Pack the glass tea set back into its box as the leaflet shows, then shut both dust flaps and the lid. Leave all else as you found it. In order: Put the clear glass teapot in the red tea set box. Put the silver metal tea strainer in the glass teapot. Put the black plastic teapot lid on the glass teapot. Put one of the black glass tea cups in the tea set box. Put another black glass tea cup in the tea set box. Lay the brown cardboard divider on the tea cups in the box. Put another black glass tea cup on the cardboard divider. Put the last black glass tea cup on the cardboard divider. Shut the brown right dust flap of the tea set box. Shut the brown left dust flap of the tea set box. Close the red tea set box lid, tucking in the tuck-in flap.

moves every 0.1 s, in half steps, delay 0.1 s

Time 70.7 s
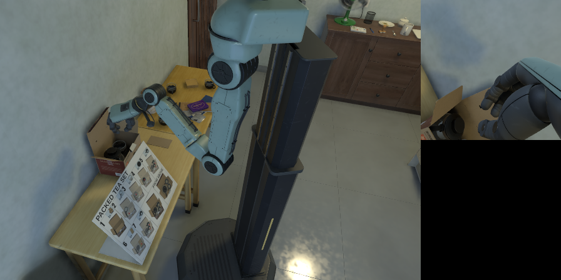C543 R410707483480594529403485482016t519539649i531574650m508574650r487549580e511702438

B480499557
B479499560
B479499563
B479499565
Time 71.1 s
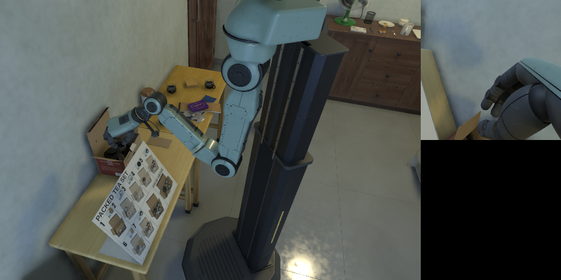C543 R413707462475594525407485465016t519539649i531574650m508574650r487549580e520702436

R498500498 B478499566
B477498567
B477498569
B477498568
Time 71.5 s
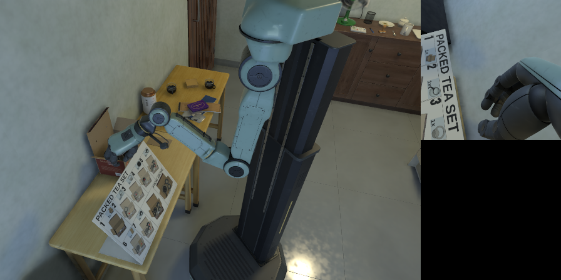C543 R420708437471594520417485446016t519539649i531574650m508574650r487549580e530702436

B477498567
B477498567
B477498567
B477498566
